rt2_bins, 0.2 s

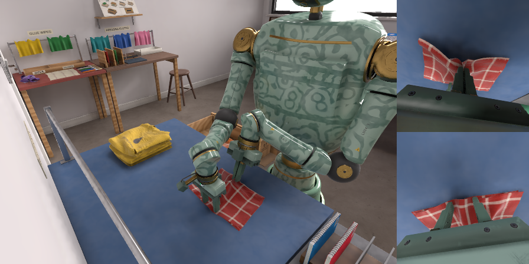R 478 -53 775, -10 1 -100, -4 -100 0, 44. L 349 -51 811, 33 -3 -94, 3 100 -2, 2. Base. Camera 869 353 1376, -57 -66 -50, -74 67 -4

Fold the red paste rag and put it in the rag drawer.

0 128 128 128 127 128 128 137 128 128 128 128 128 128 255 128 128 128
